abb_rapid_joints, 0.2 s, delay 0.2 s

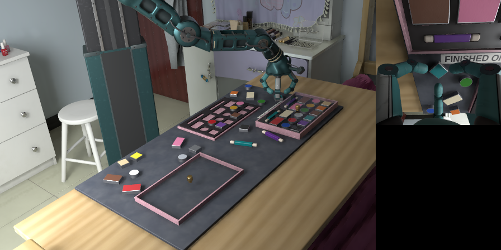R joints -85 38 45 8 -44 168, 118 563 25, 0 0 -100, 6 -100 0, 47, tips 0 -32 137, 28 16 136, -28 16 136. Torso joints 734. Base. Camera 1492 -46 730, -87 16 -47, 23 97 -10
MoveAbsJ [-85.1,38.4,44.5,7.9,-43.6,167.8], vmax, fine, tool0;
g_MoveTo 47.2;
Set_thumb [0.0,-31.8,136.8];
Set_index [27.6,16.0,136.3];
Set_middle [-27.7,16.0,136.3];
Set_torso [733.9];
Set_base [0.0,0.0,0.0];

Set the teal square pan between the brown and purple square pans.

MoveAbsJ [-85.1,39.5,40.1,8.4,-40.1,167.0], vmax, fine, tool0;
g_MoveTo 28.6;
Set_thumb [0.0,-21.9,136.8];
Set_index [18.2,9.8,136.5];
Set_middle [-23.0,12.7,136.4];
Set_base [0.1,0.0,0.0];
